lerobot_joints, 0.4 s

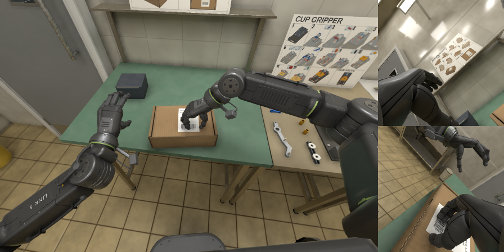R joints 77 42 -81 104 97 -58 -28, 475 -50 932, 1 1 -100, 8 100 1, 30, tips 13 18 104, 17 60 105, 3 61 105, -10 62 102, -23 64 92. L joints 9 50 -34 141 -39 -50 74, 485 158 1020, 87 -13 -48, -47 7 -88, 71, tips 12 3 105, 18 -81 106, 3 -81 105, -10 -82 102, -23 -82 89. Torso joints 695. Base. Camera 129 -5 1360, 63 -5 -77, -7 -100 0
{"right_j1.pos": 76.8, "right_j2.pos": 41.6, "right_j3.pos": -81.2, "right_j4.pos": 104.2, "right_j5.pos": 96.7, "right_j6.pos": -58.2, "right_j7.pos": -28.1, "right_grip.pos": 38, "right_thumb_x.pos": 12.8, "right_thumb_y.pos": 17.6, "right_thumb_z.pos": 104.3, "right_index_x.pos": 17.0, "right_index_y.pos": 60.2, "right_index_z.pos": 105.1, "right_middle_x.pos": 3.0, "right_middle_y.pos": 61.0, "right_middle_z.pos": 104.7, "right_ring_x.pos": -10.4, "right_ring_y.pos": 61.8, "right_ring_z.pos": 102.4, "right_little_x.pos": -22.8, "right_little_y.pos": 63.6, "right_little_z.pos": 91.7, "left_j1.pos": 8.7, "left_j2.pos": 50.0, "left_j3.pos": -34.5, "left_j4.pos": 140.8, "left_j5.pos": -38.7, "left_j6.pos": -50.3, "left_j7.pos": 74.4, "left_grip.pos": 88, "left_thumb_x.pos": 12.1, "left_thumb_y.pos": 2.7, "left_thumb_z.pos": 104.7, "left_index_x.pos": 17.8, "left_index_y.pos": -80.8, "left_index_z.pos": 105.6, "left_middle_x.pos": 3.3, "left_middle_y.pos": -81.1, "left_middle_z.pos": 105.5, "left_ring_x.pos": -10.1, "left_ring_y.pos": -81.5, "left_ring_z.pos": 102.1, "left_little_x.pos": -23.5, "left_little_y.pos": -81.5, "left_little_z.pos": 89.2, "t1.pos": 694.5, "forward.pos": 0.0, "left.pos": 0.0, "turn_left.pos": 0.0}

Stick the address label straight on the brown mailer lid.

{"right_j1.pos": 76.9, "right_j2.pos": 38.3, "right_j3.pos": -82.0, "right_j4.pos": 104.1, "right_j5.pos": 94.4, "right_j6.pos": -57.8, "right_j7.pos": -24.7, "right_grip.pos": 39, "right_thumb_x.pos": 12.9, "right_thumb_y.pos": 17.6, "right_thumb_z.pos": 104.3, "right_index_x.pos": 17.5, "right_index_y.pos": 61.1, "right_index_z.pos": 105.5, "right_middle_x.pos": 4.0, "right_middle_y.pos": 61.0, "right_middle_z.pos": 105.7, "right_ring_x.pos": -10.4, "right_ring_y.pos": 61.7, "right_ring_z.pos": 102.4, "right_little_x.pos": -22.7, "right_little_y.pos": 63.5, "right_little_z.pos": 91.7, "left_j1.pos": 8.9, "left_j2.pos": 50.0, "left_j3.pos": -34.5, "left_j4.pos": 140.7, "left_j5.pos": -38.5, "left_j6.pos": -50.3, "left_j7.pos": 74.4, "left_grip.pos": 88, "left_thumb_x.pos": 12.2, "left_thumb_y.pos": 2.6, "left_thumb_z.pos": 104.7, "left_index_x.pos": 17.8, "left_index_y.pos": -81.0, "left_index_z.pos": 105.6, "left_middle_x.pos": 3.4, "left_middle_y.pos": -81.3, "left_middle_z.pos": 105.5, "left_ring_x.pos": -10.1, "left_ring_y.pos": -81.7, "left_ring_z.pos": 102.0, "left_little_x.pos": -23.1, "left_little_y.pos": -81.2, "left_little_z.pos": 89.2, "t1.pos": 694.1, "forward.pos": 0.0, "left.pos": 0.0, "turn_left.pos": 0.0}
